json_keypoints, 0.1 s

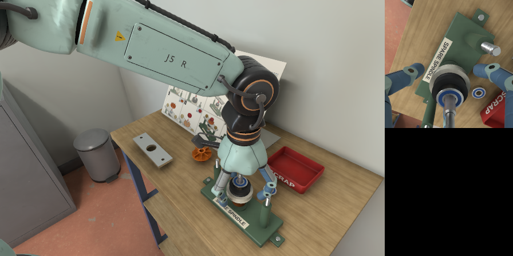R 440 -199 73, -1 1 -100, 100 -1 -1, 77, tips 0 -47 147, 40 24 146, -40 23 147. Base. Camera 183 -404 486, 47 65 -59, 77 -63 -9
{"arm": {"points": [440.7, -200.0, 193.0, 391.0, -198.3, 73.4, 488.5, -199.7, 72.6], "thumb": [0.0, -47.0, 146.9], "index": [39.8, 24.0, 146.2], "middle": [-40.5, 23.3, 146.6]}, "base": [0.0, 0.0, 0.000]}

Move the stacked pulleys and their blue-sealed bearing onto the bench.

{"arm": {"points": [440.8, -200.0, 192.7, 397.5, -198.4, 73.0, 482.0, -199.7, 72.3], "thumb": [0.0, -35.0, 146.9], "index": [29.8, 17.0, 147.2], "middle": [-30.5, 17.3, 146.6]}, "base": [0.0, -0.1, 0.000]}
